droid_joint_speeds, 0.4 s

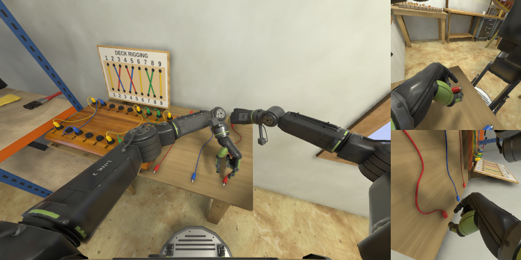R joints 74 52 -87 89 79 -27 -57, 627 -220 49, 68 -13 -73, 18 98 -1, 16, tips 15 25 124, 15 68 125, 6 44 74, -10 41 66, -21 39 60. L joints 73 -9 -87 48 128 -96 -45, 333 -115 53, -62 32 -71, 46 89 0, 16, tips 15 -25 124, 16 -69 125, 6 -43 74, -10 -40 66, -21 -39 60. Torso joints 415. Base. Head 0 46. Camera 104 -5 525, 69 0 -72, 0 -100 0

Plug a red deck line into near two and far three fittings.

[-0.01, 0.00, 0.00, 0.00, -0.04, 0.02, 0.03, 0.84, 0.000, 0.000, 0.000, 0.000, 0.000, 0.000, 0.000, 0.000, 0.000, 0.000, 0.000, 0.000, 0.000, 0.000, 0.000, -0.01, -0.02, 0.00, -0.02, -0.01, 0.00, -0.01, 0.84, 0.000, 0.000, 0.000, 0.000, 0.000, 0.000, 0.000, 0.000, 0.000, 0.000, 0.000, 0.000, 0.000, 0.000, 0.000, 0.000, 0.000, 0.000, 0.000, 0.00, 0.00]
